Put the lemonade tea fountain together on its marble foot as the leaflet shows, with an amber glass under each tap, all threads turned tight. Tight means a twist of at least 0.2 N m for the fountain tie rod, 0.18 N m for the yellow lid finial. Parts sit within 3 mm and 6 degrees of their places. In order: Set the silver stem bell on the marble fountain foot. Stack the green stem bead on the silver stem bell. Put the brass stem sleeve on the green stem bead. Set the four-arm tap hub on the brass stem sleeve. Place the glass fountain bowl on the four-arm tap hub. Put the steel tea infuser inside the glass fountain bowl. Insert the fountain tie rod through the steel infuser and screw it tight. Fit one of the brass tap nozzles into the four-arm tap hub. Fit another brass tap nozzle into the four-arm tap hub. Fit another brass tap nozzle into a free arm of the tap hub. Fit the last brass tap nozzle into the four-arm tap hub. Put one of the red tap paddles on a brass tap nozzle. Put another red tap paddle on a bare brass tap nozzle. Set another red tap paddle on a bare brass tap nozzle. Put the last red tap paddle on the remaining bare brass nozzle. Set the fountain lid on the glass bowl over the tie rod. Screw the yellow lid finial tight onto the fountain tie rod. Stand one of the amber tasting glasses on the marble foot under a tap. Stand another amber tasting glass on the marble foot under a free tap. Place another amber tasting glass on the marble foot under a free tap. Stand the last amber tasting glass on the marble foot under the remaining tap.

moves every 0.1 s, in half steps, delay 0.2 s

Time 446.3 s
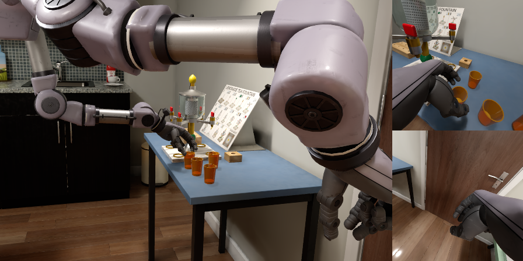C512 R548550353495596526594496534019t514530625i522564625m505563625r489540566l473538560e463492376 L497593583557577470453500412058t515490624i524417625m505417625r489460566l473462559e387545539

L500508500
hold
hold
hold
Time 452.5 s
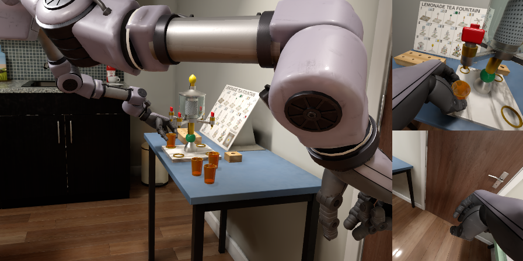C512 R548550353495596526594496534019t514530625i522564625m505563625r489540566l473538560e463492376 L476594641548575455432499427035t515479624i523429625m505430625r488457556l472459551e383528592

hold
Lt500501500i500499500m500499500
Li500499500m500499500
Lt500503500i500497500m500497500
L498498501t500506500i501493500m500492500r500501502l500501502
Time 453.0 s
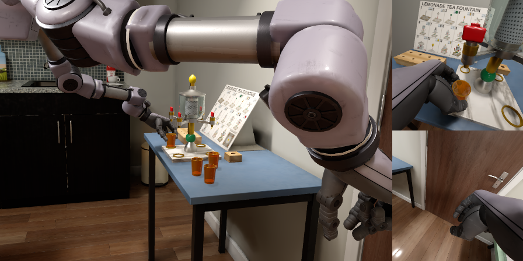C512 R548550353495596526594496534019t514530625i522564625m505563625r489540566l473538560e463492376 L476594641548575454432499427038t515481624i523428626m505429625r488457556l472459551e383528592

L492486507t500509500i501490500m500489500r500501505l500501504
L483474514t500507500m500491500r500501506l500501504
L471464518t500503500r500501505l500501505
L463460516500502500500r500501505l500501504
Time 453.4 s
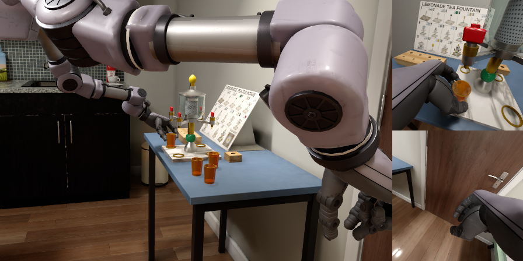C512 R548550353495596526594496534019t514530625i522564625m505563625r489540566l473538560e463492376 L475593642548575454432499427050t515486625i523421626m505422625r488458558l472460552e382528592

L449460503500504500500r500501504l500501504
L439462488500508500500r500501503l500501503
L428474464500510500500
L427486442499512498500r500500501
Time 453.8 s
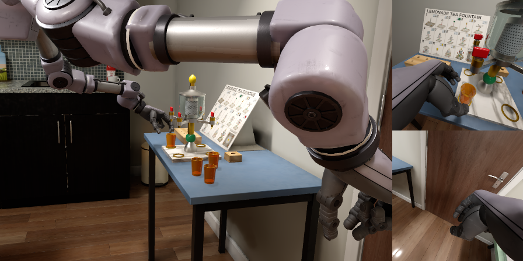C512 R548550353495596526594496534019t514530625i522564625m505563625r489540566l473538560e463492376 L466584644547576454431499428058t515489625i524417626m505417625r489460565l473462558e365523598

L433498420499514498500
L446504406498516501500
L472508399500516500500
L497510395499516498500
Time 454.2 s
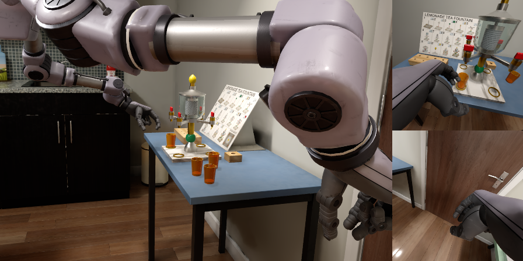C512 R548550353495596526594496534019t514530625i522564625m505563625r489540566l473538560e463492376 L453582634543576451425500433058t515489625i524417626m505417625r489460566l473462560e349518599

L522510394499516498500
L535508398500514500500
L543508399500514500500
L543510401500514500500
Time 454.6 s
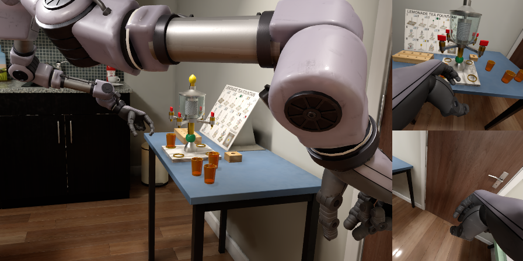C512 R548550353495596526594496533019t514530625i522564625m505563625r489540566l473538560e463492376 L450584612538576447418500442058t515489625i524417626m505417625r489460566l473462560e342521592

L549510402500514500500
L557508405500514500500
L569508414500516500500
L581508428500516500500
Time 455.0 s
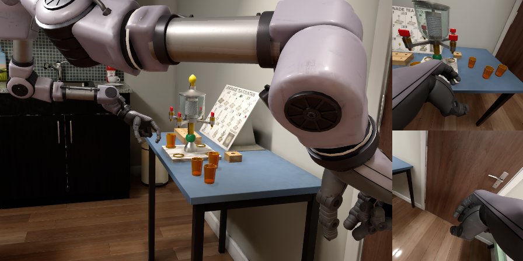C512 R548551353495596526594496533019t514530625i522564625m505563625r489540566l473538560e463492376 L459586591532576443413500450058t515489625i524417626m505417625r489460566l473462560e348534576

L595506448500516500500
L602506465501516502500
L604504482503514501500
L600502491502512499500
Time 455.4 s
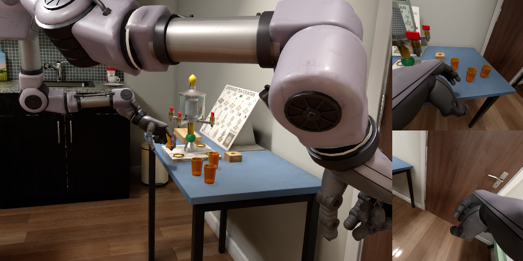C512 R548550353495596526594496533019t514530625i522564625m505563625r489540566l473538560e463492376 L476587575526576440408500461058t515489625i524417626m505417625r489460566l473462560e367543561

L580502497500510500500
L553502501500506500500
L524502503
L507500501502500499500
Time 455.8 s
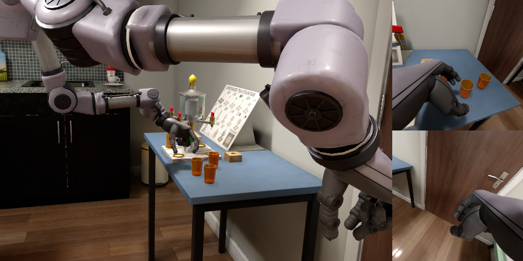C512 R548550353495596526594496533019t514530625i522564625m505563625r489540566l473538560e463492376 L496588572519576438405500470057t515489625i524417626m505417625r489460566l473462560e391542559

hold
hold
hold
hold
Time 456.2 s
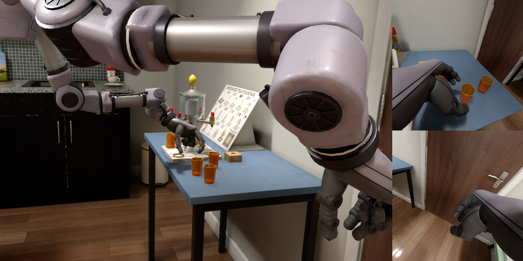C512 R548550353495596526594496534019t514530625i522564625m505563625r489540566l473538560e463492376 L499588572519576438404500471057t515489625i524417626m505417625r489460566l473462560e394541559

hold
L511500487
L523500476
L530504467
L526514472
L516528480
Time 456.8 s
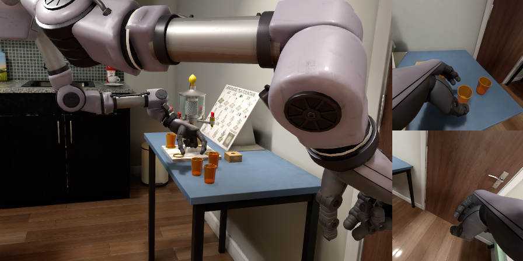C512 R548550353495596526594496533019t514530625i522564625m505563625r489540566l473538560e463492376 L502588569519576438404500471057t515489625i524417626m505417625r489460566l473462560e396541557

L509540491
L504540498
L501534502
L500518500
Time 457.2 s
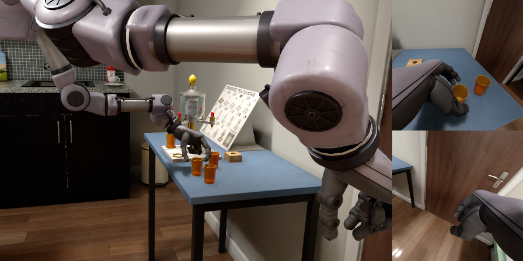C512 R548550353495596526594496534019t514530625i522564625m505563625r489540566l473538560e463492376 L505595565519576438404500471057t515489625i524417626m505417625r489460566l473462560e401540554

L498508501
L500500500
hold
Lt500498500i500501500m500502500
Lt500495500i500505500m500505500
hold
Lt500495500i500505500m500505500
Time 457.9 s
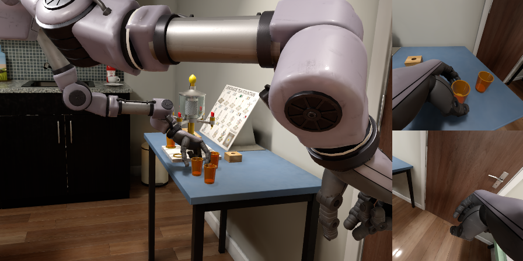C512 R548550353495596526594496534019t514530625i522564625m505563625r489540566l473538560e463492376 L505598565519576438404500471057t515489625i524417626m505417625r489460566l473462560e402539554

Lt500496500i500505500m500505500
Lt500496500i499505500m500505500
Lt500496500i499505500m500505500
Lt500496500i499506500m500505500
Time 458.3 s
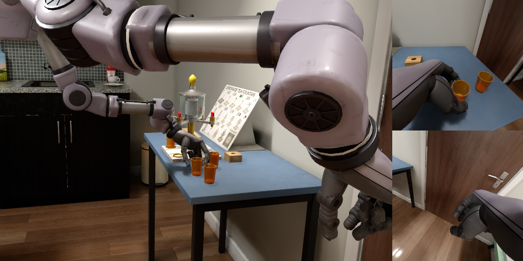C512 R548550353495596526594496534019t514530625i522564625m505563625r489540566l473538560e463492376 L505598565519576438404500471046t515484625i523423626m505423625r489460566l473462560e402539554

Lt500496500i499506500m500505500
Lt500500499i500501500m500505500
Lt500498500i500502500m500501500
Lt500493499i500504499m500501499r500500499l500500499
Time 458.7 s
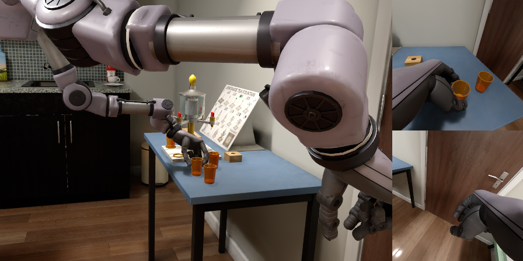C512 R548550353495596526594496534019t514530625i522564625m505563625r489540566l473538560e463492376 L505598565519576438404500471037t515481625i523428626m505429625r489460566l473462560e402539554

Lt501488498i500506498m500503498r500500497l500500497
Lt501486497i499507498m500505498
L500496500t501487498r500500497
L498482501r500500497l500500498
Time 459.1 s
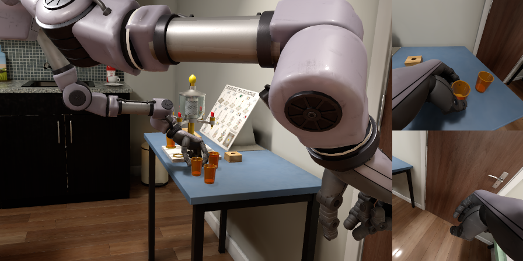C512 R548550353495596526594496534019t514530625i522564625m505563625r489540566l473538560e463492376 L505598565519576438404500471035t515480624i523429625m505430625r489460564l473462557e402539554

L495466503501500502500l500500498
L482464510504500503500r500500497l500500498
L466468517506500503500r500500497l500500498
L442472527511500503500
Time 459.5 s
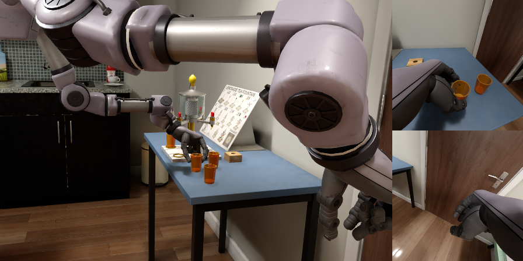C512 R548550353495596526594496534019t514530625i522564625m505563625r489540566l473538560e463492376 L504594566519577439404500471035t515479624i523429625m505430625r489460561l473462555e401540554

L424474537514500504500t502488498r500499497l500499498
L413476541516500505500
L408474544517500506500
L408474544517500506500r500499499l500499498
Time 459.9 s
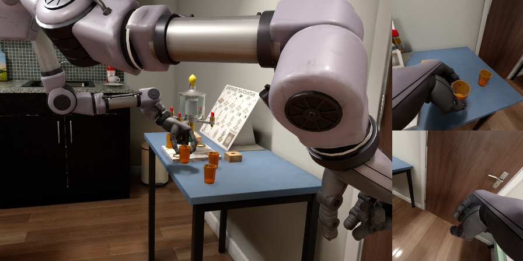C512 R548550353495596526594496534019t514530625i522564625m505563625r489540566l473538560e463492376 L491588572517582446405500470035t515479624i523429625m505430625r488459557l473462553e390543555

L410474545517500506500
L410472545517500506500
L410474543516500505500
L410474545516500505500
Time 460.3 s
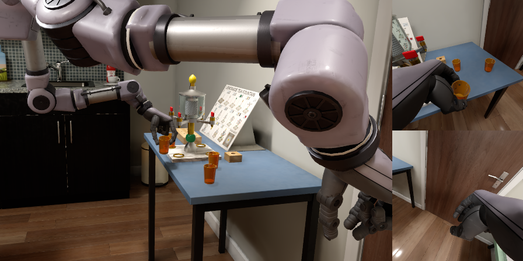C512 R548550353495596526594496534019t514530625i522564625m505563625r489540566l473538560e463492376 L472583582513590458405500470035t515479624i523429625m505430625r488458556l472461551e370543561

L407474547517498506500
L410476545517498506500
L411476542517500506500
L411476542517500506500
